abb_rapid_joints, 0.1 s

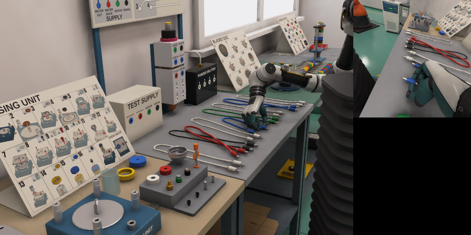R joints -3 25 115 64 -86 -23, 340 -186 -4, -30 28 -91, 69 72 0, 2, tips 18 34 105, 19 58 106, 6 43 72, -10 40 64, -21 39 58. Torso joints 335. Base. Camera 562 1171 548, 7 -94 -34, -100 -6 -4
MoveAbsJ [-3.2,24.7,115.1,63.9,-86.3,-22.8], vmax, fine, tool0;
g_MoveTo 1.5;
Set_thumb [17.7,34.0,104.6];
Set_index [18.6,57.7,106.2];
Set_middle [6.4,43.3,71.8];
Set_ring [-9.6,39.9,64.2];
Set_little [-21.4,39.1,58.1];
Set_torso [334.5];
Set_base [0.0,0.0,0.0];

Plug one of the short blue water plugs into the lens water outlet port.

g_MoveTo 0.0;
Set_thumb [19.8,50.0,96.6];
Set_index [21.6,42.7,98.2];
Set_middle [6.4,43.3,68.8];
Set_ring [-9.6,39.9,61.2];
Set_little [-20.3,39.1,56.1];
